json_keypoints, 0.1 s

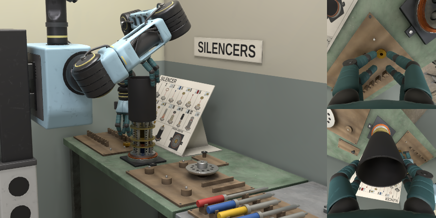R 394 110 292, 24 17 -96, -56 83 1, 90, tips 19 -53 131, 19 53 132, -19 54 132, -19 -53 132. L 414 285 62, 0 0 -100, -73 -68 0, 19, tips 19 18 131, 19 -18 131, -19 -18 131, -19 18 131. Base. Camera -391 -1379 502, 50 85 -18, 86 -51 0
{"right": {"points": [365.9, 89.5, 407.3, 425.2, 64.3, 292.1, 363.3, 155.2, 292.9], "thumb": [18.9, -52.9, 131.5], "index": [18.6, 53.3, 132.1], "middle": [-18.6, 53.9, 132.1], "ring": [-18.6, -53.3, 132.1]}, "left": {"points": [414.3, 285.5, 182.3, 399.3, 272.0, 62.4, 428.2, 298.7, 62.2], "thumb": [18.7, 18.0, 130.7], "index": [18.6, -17.6, 131.2], "middle": [-18.6, -17.7, 130.8], "ring": [-18.6, 18.0, 130.9]}, "base": [0.0, 0.0, 0.000]}

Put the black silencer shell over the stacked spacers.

{"right": {"points": [365.1, 89.4, 372.7, 420.3, 70.4, 257.6, 366.7, 149.0, 258.2], "thumb": [17.4, -21.9, 130.5], "index": [21.6, 7.3, 127.1], "middle": [-15.6, 7.9, 127.1], "ring": [-15.6, -8.3, 128.1]}, "left": {"points": [414.3, 285.3, 182.4, 399.3, 271.7, 62.5, 428.2, 298.5, 62.3], "thumb": [18.7, 18.5, 130.7], "index": [18.6, -17.5, 131.2], "middle": [-18.6, -18.2, 131.0], "ring": [-18.6, 17.4, 130.8]}}
